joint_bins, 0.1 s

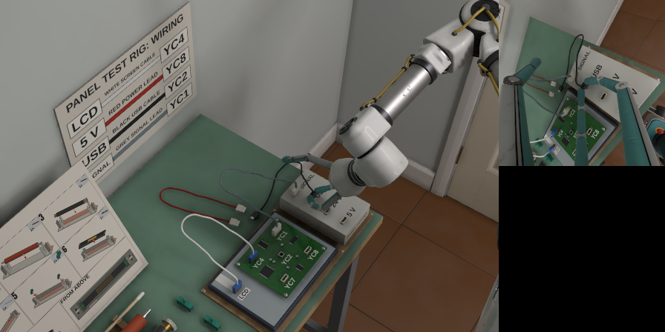R joints 102 59 -113 132 -129 79 94, 479 -241 90, 52 -17 -84, -82 18 -54, 69, tips 0 -96 200, 12 6 200, -12 5 200. Torso joints 388. Base. Camera 142 731 1437, 29 -56 -78, -89 -46 0

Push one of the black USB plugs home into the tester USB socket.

127 126 129 126 130 130 131 96 128 128 128 128 128 128 128 128 128 128 128 128 128
